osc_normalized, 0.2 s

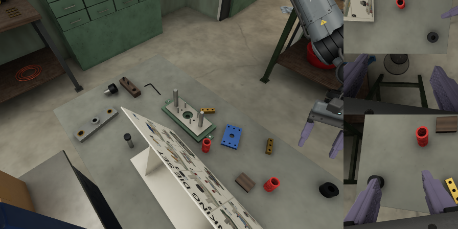R 353 -131 142, 49 25 -83, 24 -96 -15, 62. L 452 -9 308, 9 -13 -99, -97 20 -11, 94. Base. Camera 799 -187 627, -36 -49 -79, -76 65 -5

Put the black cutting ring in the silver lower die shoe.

[-0.027, 0.253, -0.154, -0.050, -0.139, 0.182, -0.32, 0.000, 0.000, 0.000, 0.000, 0.000, 0.000, -1.00, 0.000, 0.000, 0.000]
